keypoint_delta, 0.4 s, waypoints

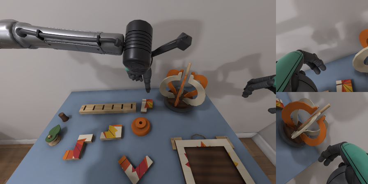R 370 252 211, 10 95 29, -50 -20 84, 55, tips 15 12 124, 24 82 126, 6 82 125, -10 40 66, -21 39 59. L 16 242 314, 14 98 11, 22 8 -97, 52, tips 15 -13 125, 24 -80 125, 6 -80 125, -10 -41 66, -22 -39 59. Base. Head 12 28. Camera 412, -4 67 74, 100 5 0

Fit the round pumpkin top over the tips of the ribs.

R384473536506498470526507491t500498500i500502500m500502500r500500499l500500500 L387530497450501474538505476t500500500i500500500m500500500r500500500l500500500 B500500500
